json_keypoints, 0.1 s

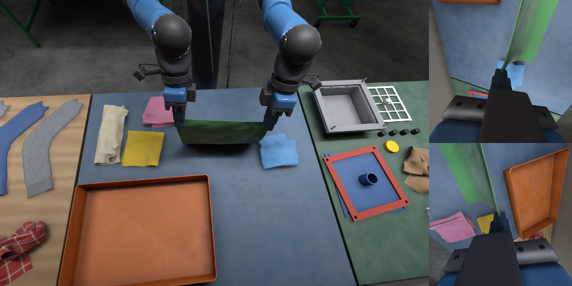R 472 -62 219, 37 0 -93, 93 -1 37, 2. L 474 192 218, 33 -3 -94, -94 -2 -33, 2. Base. Camera 738 10 704, -39 5 -92, 0 100 6
{"right": {"points": [428.4, -61.2, 330.6, 462.2, -61.7, 214.9, 482.6, -61.8, 223.0]}, "left": {"points": [434.2, 196.1, 330.9, 463.3, 192.1, 214.0, 484.0, 192.6, 221.2]}, "base": [0.0, 0.0, 0.000]}

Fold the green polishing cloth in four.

{"right": {"points": [447.2, -60.8, 318.2, 479.5, -61.5, 202.2, 498.4, -61.6, 209.3]}, "left": {"points": [453.4, 197.9, 319.5, 480.7, 192.5, 202.3, 499.8, 192.8, 208.5]}}
